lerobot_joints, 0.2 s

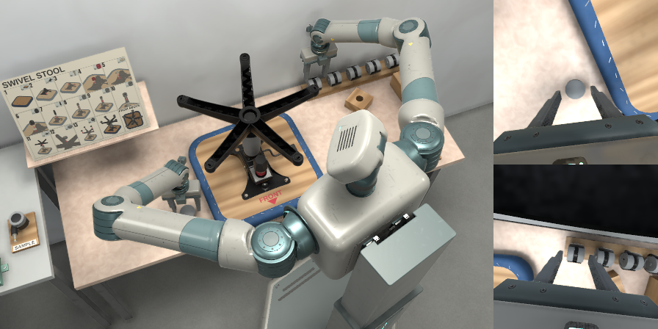R joints 83 47 -110 72 -90 62 -137, 691 -428 116, 6 -1 -100, -28 -96 0, 64. L joints 84 42 -125 103 74 -53 36, 539 275 50, 0 0 -100, -52 -85 0, 74. Torso joints 756. Base. Camera -286 512 1784, 42 -26 -87, -58 -82 -4
{"right_j1.pos": 82.7, "right_j2.pos": 46.5, "right_j3.pos": -109.7, "right_j4.pos": 72.3, "right_j5.pos": -89.7, "right_j6.pos": 61.8, "right_j7.pos": -136.5, "right_grip.pos": 50, "left_j1.pos": 83.8, "left_j2.pos": 42.4, "left_j3.pos": -124.7, "left_j4.pos": 102.7, "left_j5.pos": 74.1, "left_j6.pos": -53.4, "left_j7.pos": 35.6, "left_grip.pos": 58, "t1.pos": 756.5, "forward.pos": 0.0, "left.pos": 0.0, "turn_left.pos": 0.0}

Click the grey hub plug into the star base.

{"right_j1.pos": 82.7, "right_j2.pos": 46.5, "right_j3.pos": -109.7, "right_j4.pos": 72.3, "right_j5.pos": -89.7, "right_j6.pos": 61.8, "right_j7.pos": -136.5, "right_grip.pos": 50, "left_j1.pos": 83.2, "left_j2.pos": 42.3, "left_j3.pos": -124.7, "left_j4.pos": 102.1, "left_j5.pos": 73.8, "left_j6.pos": -53.0, "left_j7.pos": 35.4, "left_grip.pos": 58, "t1.pos": 756.4, "forward.pos": 0.0, "left.pos": 0.0, "turn_left.pos": 0.0}
